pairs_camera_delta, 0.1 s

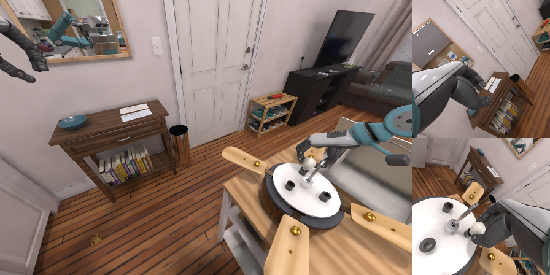R 346 82 457, 1 78 63, -76 -40 52, 28, tips 15 26 124, 22 69 125, 4 68 125. L -388 -149 308, -1 51 86, 5 86 -51, 26, tips 15 -26 124, 21 -68 125, 5 -68 125. Base. Head 0 39. Camera 544, 0 -78 -63

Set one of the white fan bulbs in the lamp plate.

R: position x=-1 y=-1 z=+0 rotation rx=+0.3 ry=+17.8 rz=+15.1 grip=-15 thumb thumb_x=+1 thumb_y=+9 thumb_z=-2 index index_x=-1 index_y=-7 index_z=-2 middle middle_x=+0 middle_y=-3 middle_z=-1 | L: position x=+0 y=+0 z=+0 grip=-1 thumb thumb_x=+0 thumb_y=+0 thumb_z=+0 index index_x=+0 index_y=-1 index_z=+0 middle middle_x=+0 middle_y=+1 middle_z=+0 | base forward=+0 left=+0 turn_left=+0.0 | head pan=-0.1 tilt=+0.1
